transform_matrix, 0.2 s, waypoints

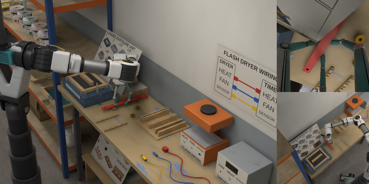R 519 -359 23, 0 0 -100, -58 -81 0, 50, tips 0 -32 200, 27 16 199, -27 16 200. Base. Camera -1400 -1221 1331, 81 31 -50, 37 -93 1
matrix: 0.813 -0.583 0.005 0.519 -0.583 -0.813 0.001 -0.359 0.003 -0.003 -1.000 0.023; gripper: 0.050; thumb: 0.000 -0.032 0.200; index: 0.027 0.016 0.199; middle: -0.027 0.016 0.200
base: 0.000 0.000 0.000

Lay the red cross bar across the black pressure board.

matrix: 0.813 -0.582 0.005 0.520 -0.582 -0.813 0.000 -0.359 0.004 -0.004 -1.000 0.023; gripper: 0.048; thumb: 0.000 -0.025 0.200; middle: -0.027 0.016 0.199
